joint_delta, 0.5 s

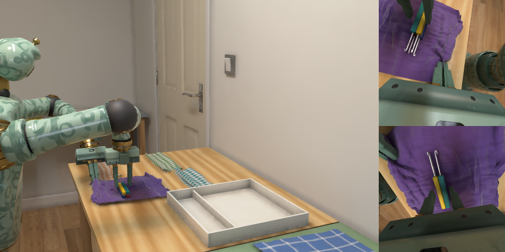R joints 120 12 -108 98 -104 88 -31, 495 -9 39, -1 0 -100, 100 -5 -1, 34. L joints 104 58 -103 131 -101 51 -35, 418 99 24, 0 -61 -79, -100 -1 1, 2. Torso joints 168. Base. Camera 189 -1307 521, 39 90 -21, 92 -40 -1

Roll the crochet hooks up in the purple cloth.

R521553514587498499531500 L500500500500499500501502 B500500500
